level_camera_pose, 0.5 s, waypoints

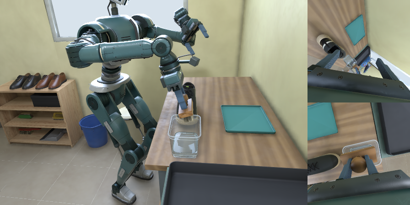R 82 336 714, 30 95 -7, -18 -1 -98, 37. L 209 220 1135, 34 64 -69, 47 -75 -47, 110. Base. Camera 517, -3 42 91, 100 7 0
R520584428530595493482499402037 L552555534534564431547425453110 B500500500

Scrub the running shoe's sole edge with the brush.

R521584426531595494482499402000 L547566522531583454572448454110
